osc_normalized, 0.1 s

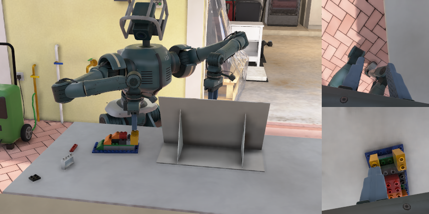R 358 -279 91, 0 0 -100, 80 -60 0, 0. L 388 139 129, -1 0 -100, 41 -91 0, 40. Base. Camera 1723 -1111 737, -77 55 -33, 58 82 1

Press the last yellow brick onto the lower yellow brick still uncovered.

[-0.001, 0.000, -0.027, 0.000, 0.000, 0.000, 1.00, 0.000, 0.000, 0.000, 0.000, 0.000, 0.000, 0.28, 0.000, 0.000, 0.000]
